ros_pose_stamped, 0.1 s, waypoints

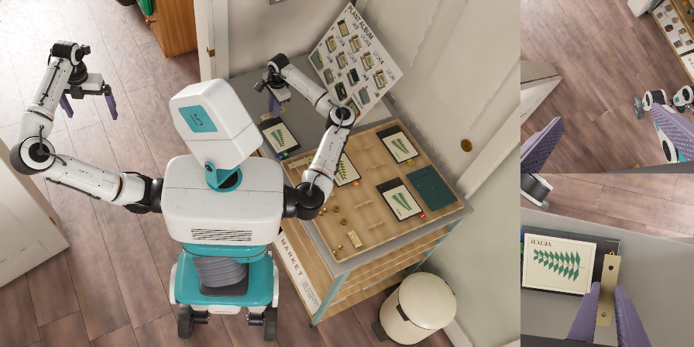R 564 -157 69, 1 0 -100, 86 51 0, 21. L 324 432 313, 0 0 -100, 0 -100 0, 128. Base. Camera -583 -67 1476, 52 -3 -85, 2 -100 4
right_pose: {position: {x: 0.5638, y: -0.1568, z: 0.0690}, orientation: {x: 0.497, y: 0.868, z: 0.001, w: 0.003}}
right_gripper: {position: 0.0209}
left_pose: {position: {x: 0.3240, y: 0.4324, z: 0.3132}, orientation: {x: 1.000, y: 0.000, z: 0.000, w: 0.000}}
left_gripper: {position: 0.1280}
base: {forward: 0.0000, left: 0.0000, turn_left: 0.000}

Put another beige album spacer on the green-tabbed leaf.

right_pose: {position: {x: 0.5558, y: -0.1449, z: 0.0670}, orientation: {x: 0.497, y: 0.868, z: 0.000, w: 0.003}}
right_gripper: {position: 0.0119}
left_pose: {position: {x: 0.3229, y: 0.4336, z: 0.3136}, orientation: {x: 1.000, y: 0.000, z: 0.000, w: 0.000}}
base: {forward: 0.0003, left: -0.0001, turn_left: 0.000}
